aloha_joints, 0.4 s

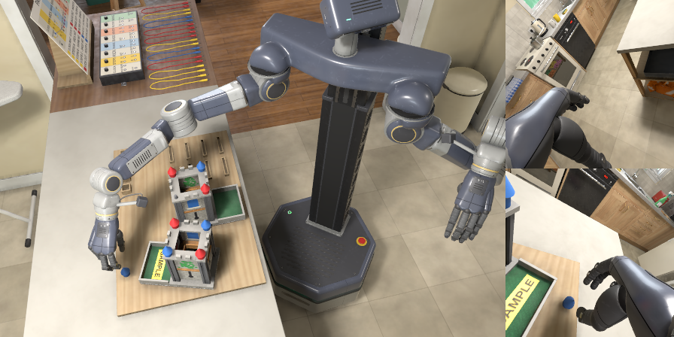R joints 39 81 -71 31 89 -59 -33, 701 -390 114, 0 1 -100, 95 31 0, 38, tips 15 20 124, 24 73 126, 6 73 125, -10 40 66, -22 40 59. L joints -78 -66 147 121 90 -113 5, 275 410 279, 0 0 -100, -100 0 0, 96, tips 15 12 123, 21 -106 124, 4 -106 125, -13 -107 122, -28 -104 102. Torso joints 544. Base. Camera 1043 268 1219, -56 -32 -77, -46 89 -3
[-1.355, -1.158, 2.565, 2.114, 1.572, -1.973, 0.089, 1.00, 0.015, 0.012, 0.123, 0.021, -0.106, 0.124, 0.004, -0.106, 0.125, -0.013, -0.107, 0.122, -0.028, -0.104, 0.102, 0.680, 1.406, -1.245, 0.545, 1.549, -1.035, -0.575, 0.40, 0.015, 0.020, 0.124, 0.024, 0.073, 0.126, 0.006, 0.073, 0.125, -0.010, 0.040, 0.066, -0.022, 0.040, 0.059, 0.544, 0.000, 0.000, 0.000]

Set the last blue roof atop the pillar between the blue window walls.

[-1.355, -1.159, 2.566, 2.113, 1.572, -1.974, 0.090, 1.00, 0.015, 0.012, 0.123, 0.021, -0.106, 0.124, 0.004, -0.106, 0.125, -0.013, -0.107, 0.122, -0.028, -0.104, 0.102, 0.653, 1.350, -1.272, 0.475, 1.580, -0.961, -0.645, 0.40, 0.015, 0.021, 0.125, 0.024, 0.073, 0.126, 0.006, 0.073, 0.125, -0.010, 0.040, 0.066, -0.021, 0.040, 0.059, 0.544, 0.000, 0.000, 0.000]
